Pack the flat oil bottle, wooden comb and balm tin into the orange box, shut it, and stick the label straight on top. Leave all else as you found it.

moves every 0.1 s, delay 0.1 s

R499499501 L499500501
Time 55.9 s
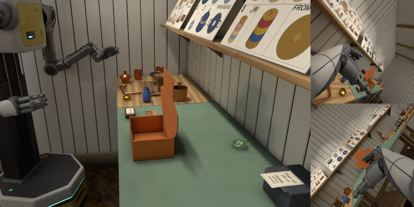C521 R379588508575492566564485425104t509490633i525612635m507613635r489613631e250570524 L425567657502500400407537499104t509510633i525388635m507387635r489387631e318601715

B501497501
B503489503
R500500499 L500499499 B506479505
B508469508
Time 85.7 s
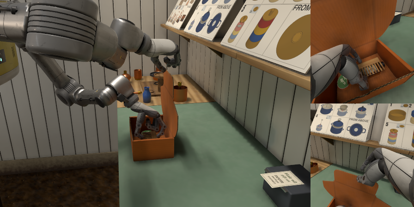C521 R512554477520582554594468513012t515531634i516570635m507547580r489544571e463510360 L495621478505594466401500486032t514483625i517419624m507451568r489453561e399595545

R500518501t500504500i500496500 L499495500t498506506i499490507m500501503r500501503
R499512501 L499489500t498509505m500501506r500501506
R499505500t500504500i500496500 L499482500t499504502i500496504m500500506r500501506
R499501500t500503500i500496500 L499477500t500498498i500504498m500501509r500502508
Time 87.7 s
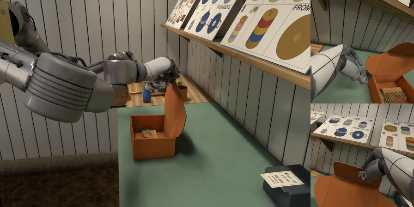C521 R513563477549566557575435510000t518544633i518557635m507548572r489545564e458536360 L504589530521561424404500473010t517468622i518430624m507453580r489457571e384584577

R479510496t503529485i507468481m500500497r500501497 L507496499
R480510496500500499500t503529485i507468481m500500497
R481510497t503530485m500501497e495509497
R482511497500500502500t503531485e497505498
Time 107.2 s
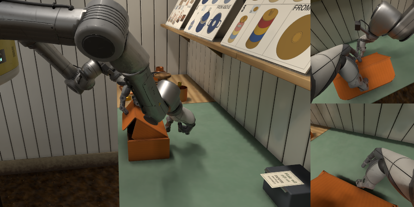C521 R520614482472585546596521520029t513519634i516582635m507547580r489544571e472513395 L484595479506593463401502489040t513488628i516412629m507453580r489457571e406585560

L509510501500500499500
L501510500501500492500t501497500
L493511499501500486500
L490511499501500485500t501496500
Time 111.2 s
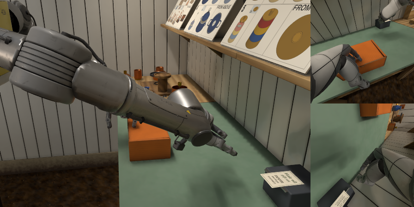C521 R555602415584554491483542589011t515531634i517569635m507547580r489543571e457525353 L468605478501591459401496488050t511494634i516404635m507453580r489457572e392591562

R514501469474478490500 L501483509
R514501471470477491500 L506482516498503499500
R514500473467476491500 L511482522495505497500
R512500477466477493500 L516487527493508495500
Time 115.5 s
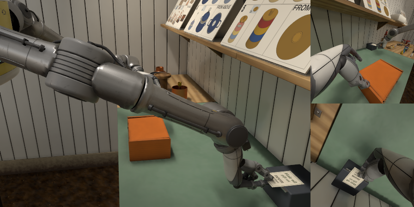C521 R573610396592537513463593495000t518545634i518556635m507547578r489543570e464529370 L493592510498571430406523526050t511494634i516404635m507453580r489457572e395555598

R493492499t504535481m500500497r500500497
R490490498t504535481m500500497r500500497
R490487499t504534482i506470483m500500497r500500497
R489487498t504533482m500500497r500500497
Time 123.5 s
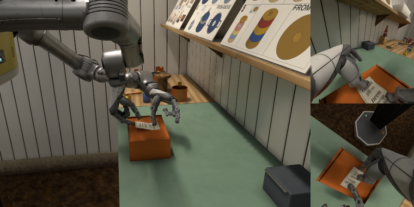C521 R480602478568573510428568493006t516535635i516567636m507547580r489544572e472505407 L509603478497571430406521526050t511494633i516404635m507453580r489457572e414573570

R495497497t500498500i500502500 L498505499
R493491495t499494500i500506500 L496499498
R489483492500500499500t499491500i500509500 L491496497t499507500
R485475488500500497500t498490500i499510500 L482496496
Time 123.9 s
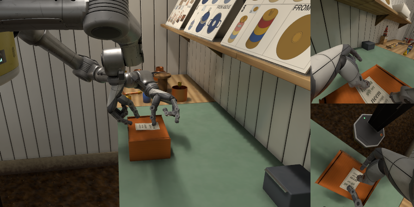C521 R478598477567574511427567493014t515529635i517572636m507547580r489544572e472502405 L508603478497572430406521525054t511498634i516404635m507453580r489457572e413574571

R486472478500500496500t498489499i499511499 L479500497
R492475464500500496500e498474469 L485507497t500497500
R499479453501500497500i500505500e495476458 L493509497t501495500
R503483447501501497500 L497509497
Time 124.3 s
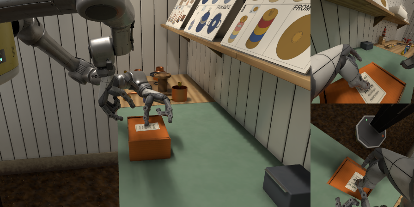C521 R474587463571569512431572493030t513519634i516583635m507547580r489544572e471490392 L502603478498571430406522525051t511496634i516404635m507453580r489457572e408576571

R505486446500501497500 Lt500498500
R506485447500500497500
R505486452500500497500e483484454
R504488459e483485462
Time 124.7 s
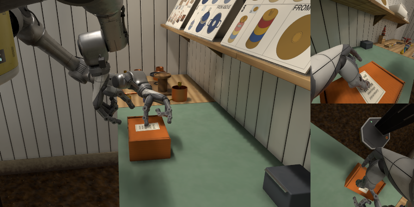C521 R475581441574566513434575494031t513518634i516584635m507547580r489544572e464483370 L502603478497572430406521526051t511495633i516404635m507453580r489457572e408576572

R503490468499501498500 L498504497t500498501
R503493476 L496499497
R502496485 L491496496
R500498493 L483496496
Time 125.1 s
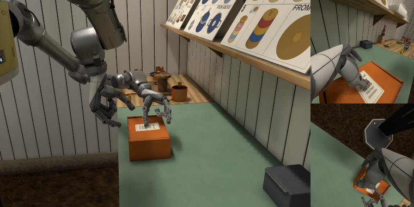C521 R477578430575565512436576494031t513518634i516584635m507547580r489544572e459480359 L500603477497572430406521526049t511493634i516404635m507453580r489457572e407577572

L481500497t500501500
R498499501500500499500 L485508499
L492509499
L497508499
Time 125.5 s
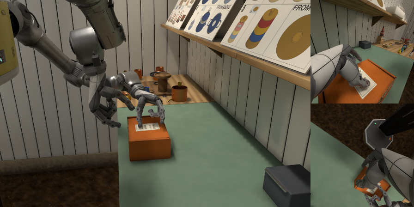C521 R476577430576564512436577494031t513518634i516584635m507547580r489544572e458480359 L495604477498571430406523525045t512490634i516404635m507453580r489457572e401580572

R500500499 L499507498t499506500
Lt499507500
Lt499508499
Lt498509499
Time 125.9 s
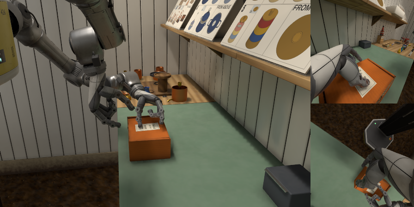C521 R476577430576564512436577494031t513518634i516584635m507547580r489544572e458480359 L495604477497571430406522526045t512490634i516404635m507453580r489457572e402580572

L499503498t498510499
L498496499t498511500
L498489500t498511500
L498482503t499507499
L497478508t500497500
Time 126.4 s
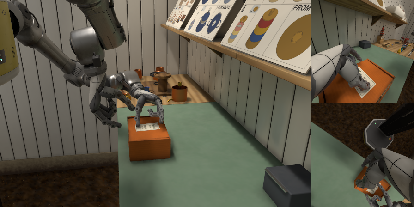C521 R477577430576564512436577494031t513518634i516584635m507547580r489544572e458480359 L494601477498571430406522526056t510500634i516404635m507453580r489457572e402579573

L496476515t501494500
L496477524
L494481534
L493483541
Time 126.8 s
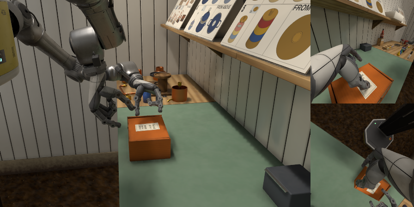C521 R476577430576564512436577494031t513518634i516584635m507547580r489544572e458480359 L493592485499572430406523525051t511495634i516404635m507453580r489457572e400572582

L492485545
L493485544
L493486541
L494487536
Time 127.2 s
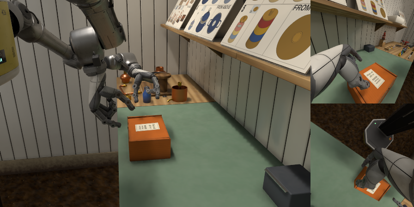C521 R476577430576564512436577494031t513518634i516584635m507547580r489544572e458480359 L491585504499571430406523525050t511495634i516404635m507453580r489457572e394557597

L495489530
L496491524
L496493517
L497495510e499488505
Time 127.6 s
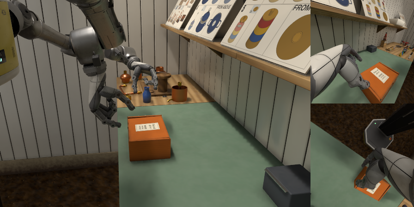C521 R476577430576564512436577494031t513518634i516584635m507547580r489544572e458480359 L489581517499571430406523525050t511495634i516404635m507453580r489457572e390547604

Le502493502
hold
hold
hold
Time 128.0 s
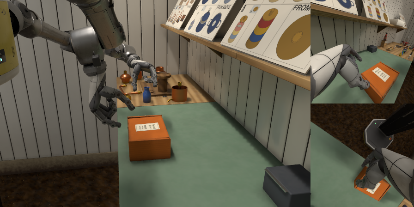C521 R476577430576564512436577494031t513518634i516584635m507547580r489544572e458480359 L489581519498571430406523525050t511495634i516404635m507453580r489457572e390545604

hold
hold
hold
hold
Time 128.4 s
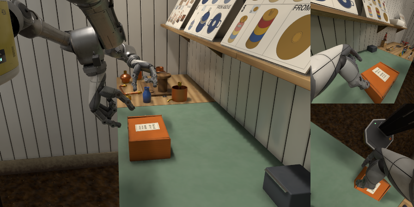C521 R476577430576564512436577494031t513518634i516584635m507547580r489544572e458480359 L489581519498571430406523526050t511495634i516404635m507453580r489457572e390545604

hold
hold
hold
hold
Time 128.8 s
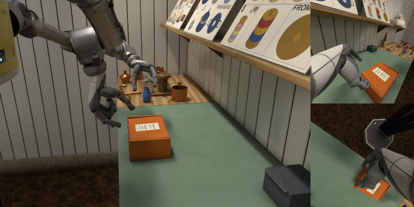C521 R476577430576564512436577494031t513518634i516584635m507547580r489544572e458480359 L489581519498571430406523526050t511495634i516404635m507453580r489457572e390545604

done
